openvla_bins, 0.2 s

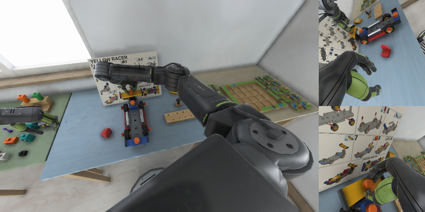R -175 -92 647, -1 62 79, 60 -62 50, 21, tips 15 29 124, 24 65 125, 6 64 124, -10 43 56, -22 41 51. L -467 97 445, -1 62 78, -84 42 -35, 33, tips 16 -23 124, 24 -70 126, 6 -71 125, -10 -41 66, -21 -39 59. Base. Camera 589, 0 -62 -78

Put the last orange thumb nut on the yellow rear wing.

128 128 128 128 128 128 66 126 115 131 129 134 129 128 134 130 128 128 128 128 128 128 128 128 128 128 128 128 86 128 128 128 128 128 128 128 128 128 128 128 128 128 128 128 128 128 128
